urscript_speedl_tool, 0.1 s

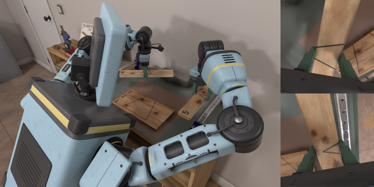R 238 472 573, 0 100 0, 76 0 -65, 50. L 0 483 808, -1 100 0, -9 0 -100, 50. Base. Camera 612, -4 61 79, 100 6 0

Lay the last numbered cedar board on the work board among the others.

speedl(in_tool([0.000, 0.000, 0.000, 0.00, 0.00, 0.00]), a=5) # right
rq_move(162) # right
speedl(in_tool([0.173, 0.134, 0.066, 0.00, 0.01, 1.38]), a=5) # left
rq_move(162) # left
set_base([0.000, 0.000, 0.00])
